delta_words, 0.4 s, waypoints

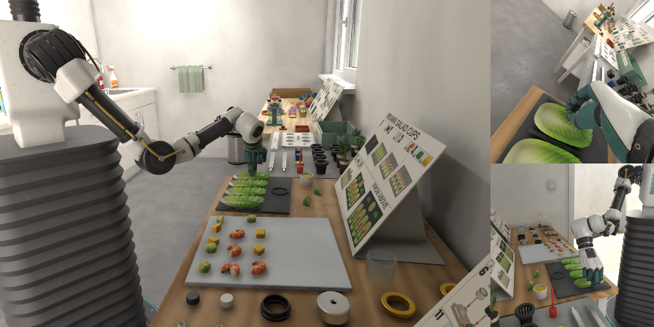R 15 405 1101, 0 100 0, 18 0 98, 0, tips 15 41 124, 24 54 125, 6 55 125, -10 43 56, -22 42 51. Base. Camera 434, -1 32 95, 100 2 0

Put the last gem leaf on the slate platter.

R right 0 open 7t500494500i500506500m500506500r500499500l500500500 B500500500
